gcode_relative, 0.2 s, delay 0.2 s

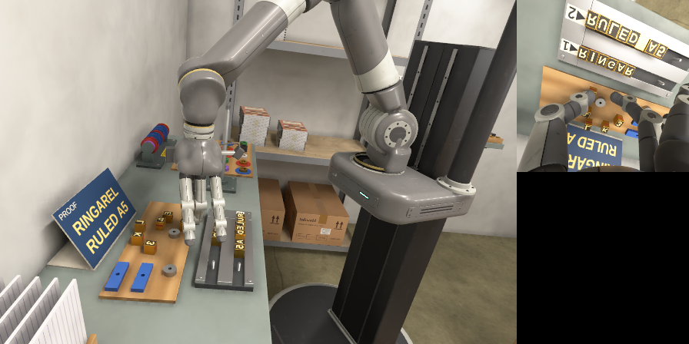R 565 5 74, 0 1 -100, 5 100 1, 26, tips 0 -26 176, 30 125 157, 0 23 178, -30 121 160. Base. Camera 726 636 463, -40 -83 -39, -91 38 13

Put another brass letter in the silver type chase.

G91 G1 X12.7 Y-17.8 Z0.1 A0.8 B0.5 C19.1 S25.8
